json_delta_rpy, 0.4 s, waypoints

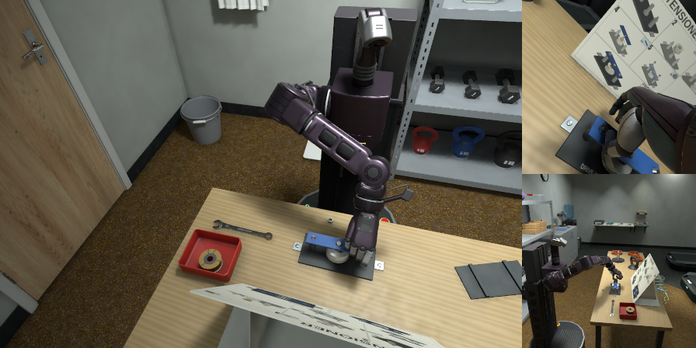R 548 82 56, 0 0 -100, 100 0 0, 13, tips 5 22 90, 14 58 92, 5 37 62, -9 34 55, -18 33 50. Base. Camera 1013 45 771, -65 -28 -71, -32 94 -8

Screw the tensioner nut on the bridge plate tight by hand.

{"arm": {"position": {"x": -27.4, "y": 4.5, "z": -0.8}, "rotation": {"roll": 0.2, "pitch": -0.1, "yaw": 0.2}, "grip": 0.17, "thumb": {"thumb_x": 11.3, "thumb_y": -0.7, "thumb_z": 0.7}, "index": {"index_x": 0.0, "index_y": -1.0, "index_z": 0.0}, "middle": {"middle_x": 0.0, "middle_y": 0.0, "middle_z": -0.1}, "ring": {"ring_x": 0.0, "ring_y": 0.0, "ring_z": -0.4}, "little": {"little_x": 0.2, "little_y": 0.0, "little_z": -0.2}}, "base": {"forward": 0.0, "left": 1.3, "turn_left": 0.3}}
